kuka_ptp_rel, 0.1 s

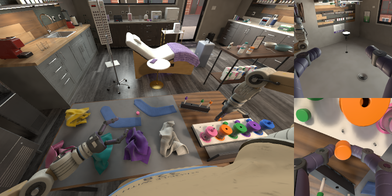R joints 97 93 -114 97 -72 -2 -2, 230 -578 976, 2 0 -100, -11 99 0, 19, tips 0 -18 145, 0 17 146. L joints 37 42 -87 109 14 9 -47, 349 1 1080, 35 -94 0, 94 35 0, 70, tips 0 43 146, 0 -43 146. Torso joints 637. Base. Head -22 46. Camera 86 -28 1508, 64 -26 -72, -38 -93 0

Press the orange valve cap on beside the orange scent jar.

R: PTP_REL {A1 -1.60, A2 -1.11, A3 -1.24, A4 -1.00, A5 2.87, A6 0.23, A7 0.09}
R: GRIP(4.0)
L: GRIP(70.2)
